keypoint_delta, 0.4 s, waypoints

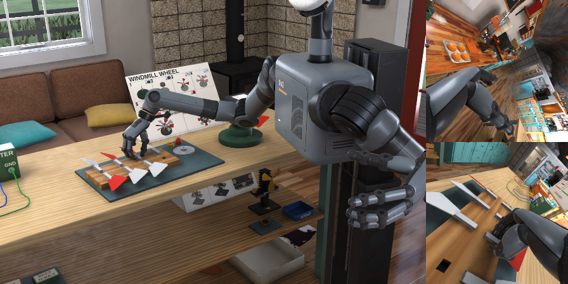R -308 722 1668, 0 100 -1, -80 0 -60, 23, tips 17 27 123, 25 66 124, 6 67 125, -13 40 67. L 223 364 709, -98 1 22, 21 -34 92, 96, tips 17 13 122, 29 -106 124, 6 -107 125, -18 -107 121. Base. Camera 772, -1 38 93, 100 3 0

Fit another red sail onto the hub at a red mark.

R500501500493500495507500505t500504500i500496500m500494500r500500500 L500500500 B500500500
